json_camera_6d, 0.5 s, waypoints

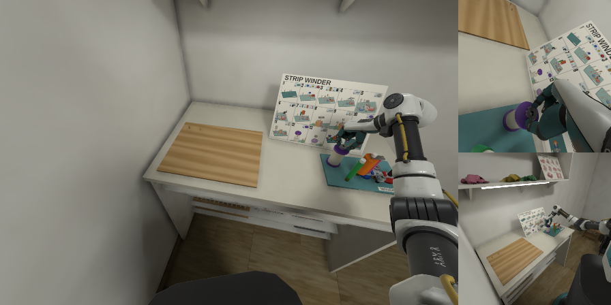R 449 -27 695, 1 69 72, -63 -56 54, 10, tips 14 29 124, 15 64 125, 6 43 72, -10 40 63, -21 39 57. Base. Head -8 43. Camera 598, 0 -69 -72
{"arm": {"position": [0.449, -0.027, 0.695], "rotation": [-0.778, 0.456, -0.432, -0.628, -0.558, 0.542], "gripper": 0.010, "thumb": [0.014, 0.029, 0.124], "index": [0.015, 0.064, 0.125], "middle": [0.006, 0.043, 0.072], "ring": [-0.010, 0.040, 0.063], "little": [-0.021, 0.039, 0.057]}, "base": [0.000, 0.000, 0.000], "head": [-0.141, 0.752]}

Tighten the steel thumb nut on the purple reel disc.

{"arm": {"position": [0.448, -0.026, 0.694], "rotation": [-0.981, -0.141, 0.131, 0.192, -0.707, 0.680], "gripper": 0.000, "thumb": [0.016, 0.045, 0.119], "index": [0.018, 0.047, 0.120], "middle": [0.006, 0.044, 0.067], "ring": [-0.010, 0.040, 0.059], "little": [-0.021, 0.040, 0.054]}, "base": [0.000, 0.000, 0.000], "head": [-0.141, 0.752]}
